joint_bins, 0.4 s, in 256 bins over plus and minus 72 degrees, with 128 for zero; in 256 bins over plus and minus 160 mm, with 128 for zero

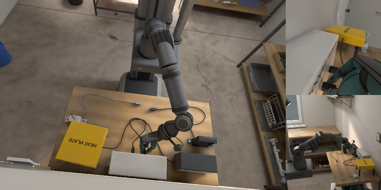R joints 0 53 25 67 104 -71 -23, 659 7 53, 57 -9 -81, -13 -99 2, 1, tips 7 30 103, 14 48 106, 6 38 53. Torso joints 496. Base. Camera 754 -69 751, -46 6 -89, -8 99 11

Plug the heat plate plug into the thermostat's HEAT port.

129 126 128 132 128 129 129 0 128 128 127 128 128 128 128 128 128 128 128 128 128
